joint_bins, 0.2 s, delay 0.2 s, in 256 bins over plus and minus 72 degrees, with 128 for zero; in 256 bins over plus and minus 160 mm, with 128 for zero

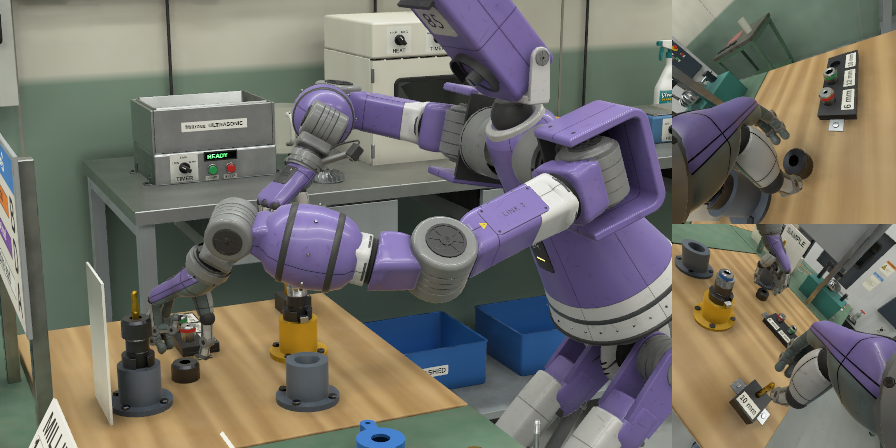R joints 132 66 -94 135 -112 68 -126, 448 -158 118, 0 0 -100, 94 35 0, 22, tips 15 28 125, 24 65 125, 6 65 125, -10 40 66. L joints 101 16 -50 53 71 -70 -27, 691 68 51, 0 0 -100, -62 78 0, 54, tips 15 -12 124, 24 -81 125, 6 -81 125, -10 -40 66. Torso joints 376. Base. Camera 1065 1591 636, -36 -90 -25, -93 38 -1

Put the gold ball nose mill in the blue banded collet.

128 128 128 128 128 128 128 59 128 128 128 128 128 128 128 128 128 128 128 128 128 128 128 128 128 128 128 146 128 128 128 128 128 128 128 128 128 128 128 128 128 128 128 128
